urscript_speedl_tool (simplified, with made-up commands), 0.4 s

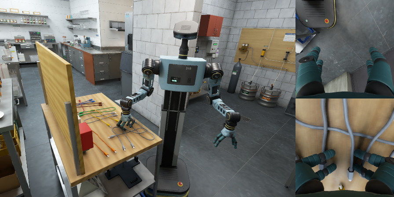R -127 695 1033, 0 100 0, -67 0 -74, 36, tips 19 -27 111, 19 26 110, -19 26 111, -19 -27 111. L 582 705 912, 0 100 0, 100 0 -6, 112, tips 19 66 131, 19 -66 131, -19 -66 131, -19 66 131. Base. Camera 1540, 2 39 92, 100 -5 0

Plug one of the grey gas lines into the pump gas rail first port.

right: speedl(in_tool([0.000, -0.001, -0.007, 0.00, 0.00, 0.00]), a=5)
right: rq_move(171)
right: set_thumb([0.000, 0.000, 0.000])
right: set_index([0.000, -0.002, 0.003])
right: set_middle([0.000, 0.000, 0.000])
right: set_ring([0.000, 0.000, 0.000])
left: speedl(in_tool([0.000, 0.000, 0.000, 0.00, 0.00, 0.00]), a=5)
left: rq_move(0)
left: set_thumb([0.000, 0.000, 0.000])
left: set_index([0.000, 0.000, 0.000])
left: set_middle([0.000, 0.000, 0.000])
left: set_ring([0.000, 0.000, 0.000])
set_base([0.000, 0.000, 0.000])
